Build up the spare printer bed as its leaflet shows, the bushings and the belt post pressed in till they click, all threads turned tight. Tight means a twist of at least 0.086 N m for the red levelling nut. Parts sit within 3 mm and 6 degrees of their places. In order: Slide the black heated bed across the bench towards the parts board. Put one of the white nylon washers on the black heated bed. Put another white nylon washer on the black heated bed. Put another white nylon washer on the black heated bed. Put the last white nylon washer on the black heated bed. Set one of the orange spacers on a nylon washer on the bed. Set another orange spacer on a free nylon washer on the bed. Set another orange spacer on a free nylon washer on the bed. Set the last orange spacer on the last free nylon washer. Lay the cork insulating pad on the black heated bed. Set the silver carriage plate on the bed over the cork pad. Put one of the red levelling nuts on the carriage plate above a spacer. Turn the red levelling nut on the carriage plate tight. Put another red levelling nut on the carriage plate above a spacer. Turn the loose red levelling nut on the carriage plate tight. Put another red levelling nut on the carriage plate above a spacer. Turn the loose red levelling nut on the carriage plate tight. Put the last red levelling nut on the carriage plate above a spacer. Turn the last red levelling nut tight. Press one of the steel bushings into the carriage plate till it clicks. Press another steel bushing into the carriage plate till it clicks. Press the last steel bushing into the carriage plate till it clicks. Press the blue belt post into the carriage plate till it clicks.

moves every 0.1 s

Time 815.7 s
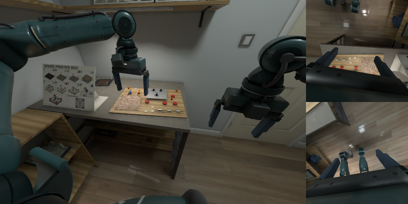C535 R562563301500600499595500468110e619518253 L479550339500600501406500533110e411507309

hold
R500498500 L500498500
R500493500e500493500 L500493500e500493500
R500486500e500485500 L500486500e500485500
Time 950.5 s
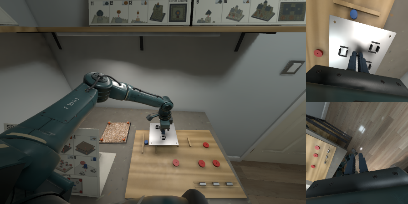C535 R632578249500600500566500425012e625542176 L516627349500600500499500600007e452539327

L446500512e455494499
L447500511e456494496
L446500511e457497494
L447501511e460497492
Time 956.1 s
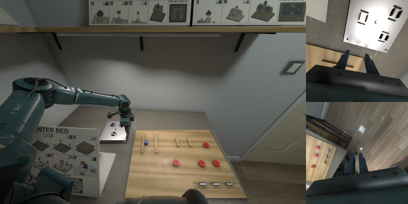C535 R632578249500600500566500425012e626542176 L464629356500600500494499600045e410538317

L553498485500497500500e533499516
L553498485499497500500e536499515
L552499485499497500500e536502513
L552498485e538501511
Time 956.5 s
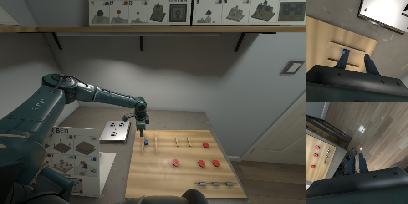C535 R632578249500600500566500425012e625542176 L486628350499600500489500599045e425539324

L553499485500498499500e542502510
L553499485501497499500e541502507
L553500485501497500500e544504505
L552500485500498500500e545505503
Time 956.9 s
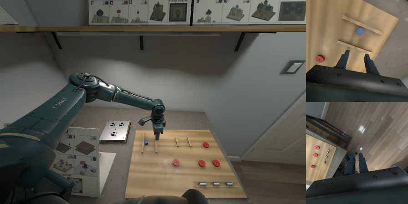C535 R632578249500600500566500425012e626542177 L508627344499600500486500599045e443539327

L553501485500498500500e547508499
L552503485500497500500e546510496
L549505486500497499500e544511494
Re500498499 L544507487500498499500e540509491
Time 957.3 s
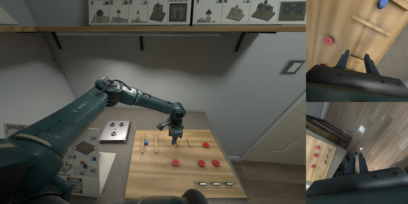C535 R632577249500600500566500425012e626542177 L530628337500600500482500598045e463542326

L532507490
L521504495
L510504497500499500500
hold
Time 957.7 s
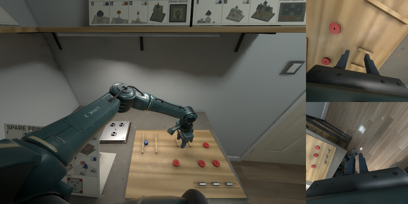C535 R632579249500600500566500425012e625542176 L540631335500600500481500598045e473547323

hold
hold
hold
B500500499
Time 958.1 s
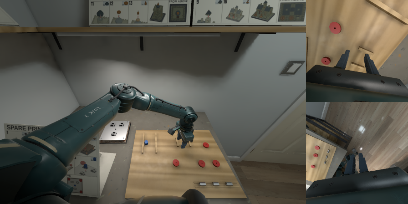C535 R632578249500600500566500425012e625542176 L541631334500600500480500598045e473546323

B500496490
B499488474
B498479457
B498473444
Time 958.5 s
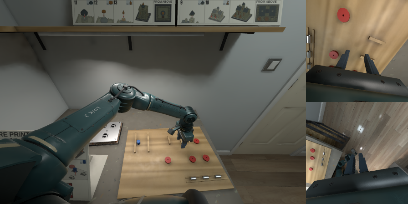C535 R632578249500600500566499425012e625542180 L541631334500600500480500598045e469546323

B498470439
B498472443
B498478454
B499486469
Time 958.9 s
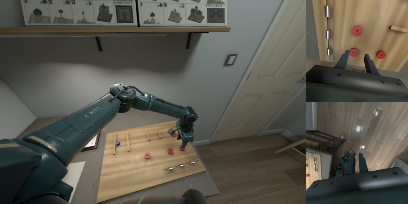C535 R632579249500600500566500425012e625542178 L540631335499600500480500598045e470547323

B499494487
hold
L499500501
hold
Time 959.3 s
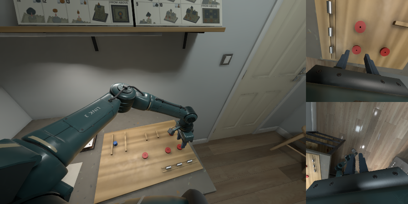C535 R632578249500600500566500425012e626542176 L541631334500600500480500598045e473546323

hold
hold
hold
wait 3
L501512499
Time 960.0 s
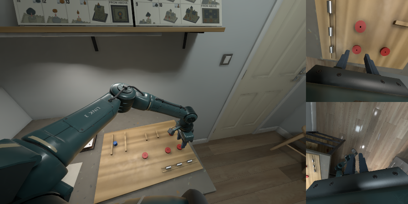C535 R632578249500600500566500425012e625542176 L541631334500600500480500598045e473546323

L501524498500501500500
L501527498
L500521500
L500511500
